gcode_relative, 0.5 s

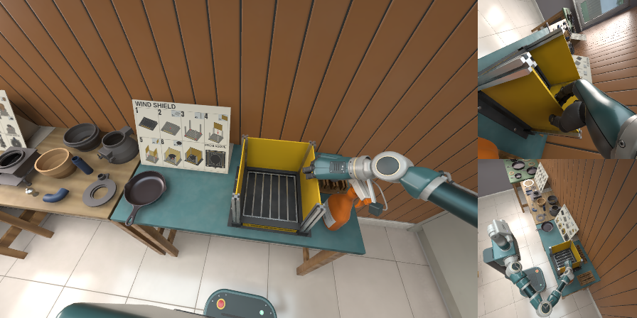R 515 -184 1010, 45 9 -89, -5 100 8, 19, tips 15 30 125, 23 63 125, 7 64 125, -10 41 63, -21 40 56. Base. Camera 127 7 1559, 60 10 -79, 17 -99 0

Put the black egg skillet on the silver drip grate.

G91 G1 X-3.6 Y9.0 Z34.9 A-0.4 B0.0 C0.5 S20.1
M100 (ring) 0.1 -0.1 2.9
M100 (little) 0.5 -0.2 1.4
